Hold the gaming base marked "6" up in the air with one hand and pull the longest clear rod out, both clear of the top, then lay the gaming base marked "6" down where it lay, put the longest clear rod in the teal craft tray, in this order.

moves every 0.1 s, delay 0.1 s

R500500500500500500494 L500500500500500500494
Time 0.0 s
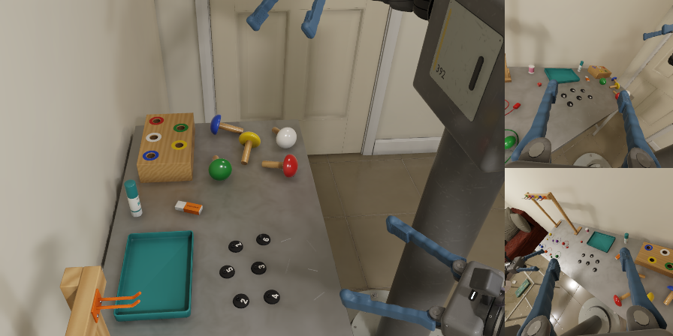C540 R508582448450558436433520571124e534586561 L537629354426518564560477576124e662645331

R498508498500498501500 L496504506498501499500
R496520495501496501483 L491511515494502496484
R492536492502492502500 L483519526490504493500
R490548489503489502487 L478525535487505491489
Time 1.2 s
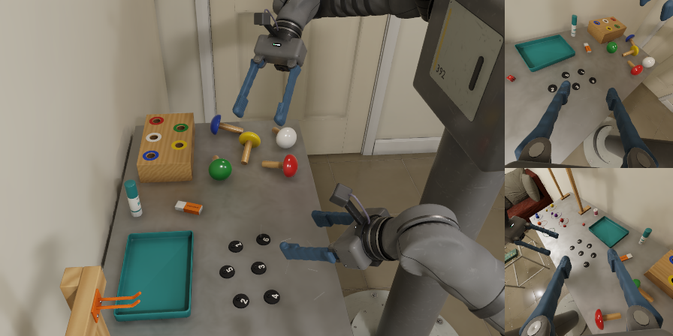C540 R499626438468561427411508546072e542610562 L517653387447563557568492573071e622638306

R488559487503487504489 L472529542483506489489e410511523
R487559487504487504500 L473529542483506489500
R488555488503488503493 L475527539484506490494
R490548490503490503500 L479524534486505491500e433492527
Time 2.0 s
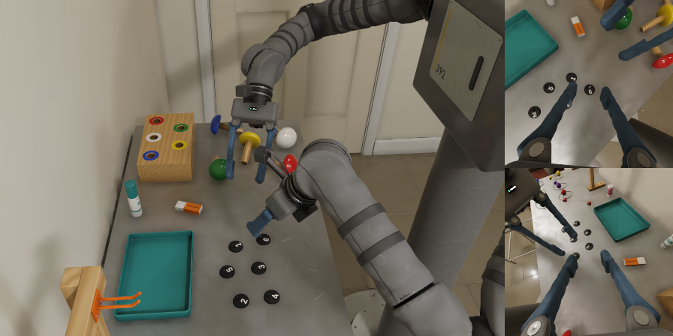C540 R492659431482564425403500523050e541623554 L503669410467587537575500567050e571639321

hold
hold
L499508502500500500484e499499499
L497516505500500500469e498498499
L496522507
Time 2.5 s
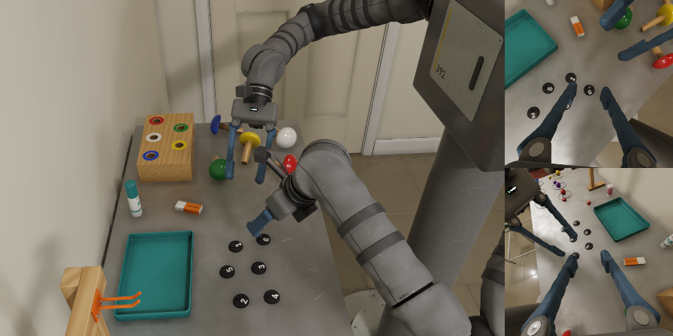C540 R492659431482564426403500524050e541623554 L503671411467587537575500567050e571638321

L495522507500500500466
L496519507
L496515505
L497508503
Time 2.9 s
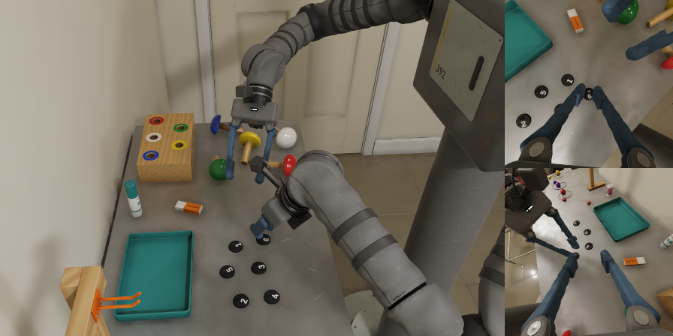C540 R492659431482564426403500524050e541623554 L501678413467587537575500566016e571640322

hold
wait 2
L500500500500500500484
hold
hold
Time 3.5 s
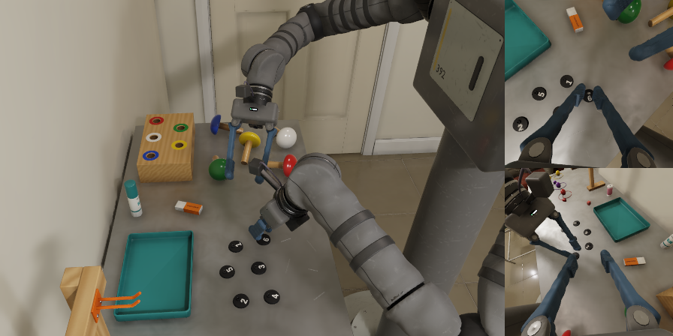C540 R492659431482564426403500524050e541623554 L501679413467587537575500567013e571641323

hold
hold
hold
L500494500
L499483500501499500500
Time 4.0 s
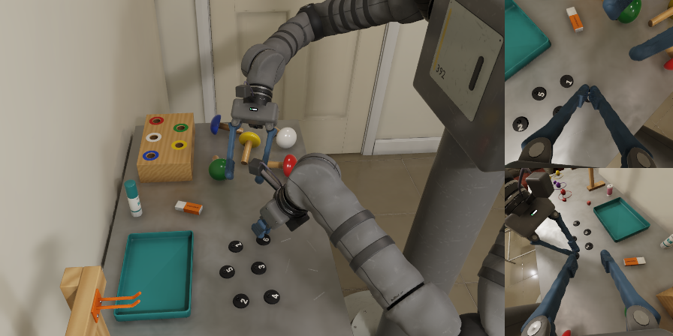C540 R492659431482564426403500524050e541623554 L501679413467587537575500567001e571641323

L494475498503496499500
L487473496507492497500
R499501496 L481475494510489495500
R498503489 L477477493512486495500
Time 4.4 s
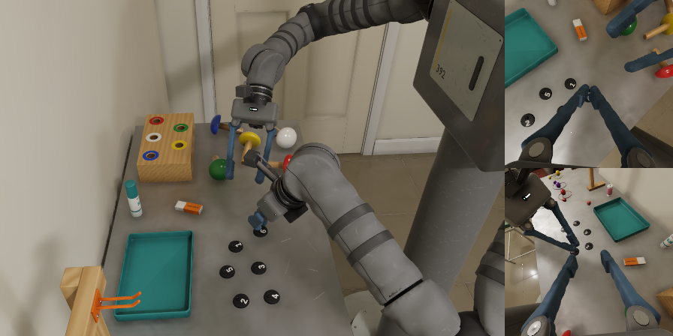C540 R492659431482564426403500524050e541623554 L498671412466586539570495571001e569639323

R497505482 L476479493513485495500
R497506478 L476480493513485495500
R496507477 L478481493512486496500
R496507477 L480483494511487496500
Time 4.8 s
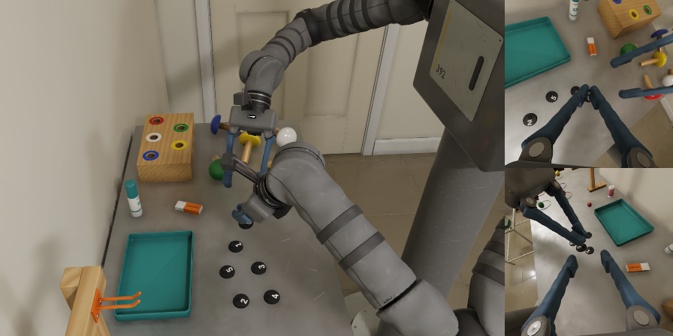C540 R491660425482564426403500523050e538625550 L490663410465581546556479580001e568639324

R497505481 L486488495508490498500
L492494498
hold
L499499500500500500500
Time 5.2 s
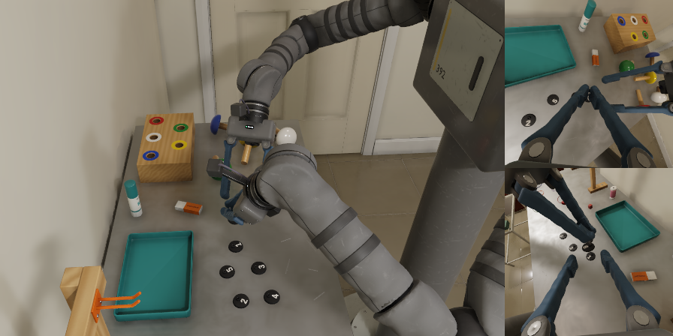C540 R490662419482564426403500523050e535627544 L485660409462578549547470583001e568640325

R500500500 L500500500
hold
hold
R498504492
R495508484500500500496
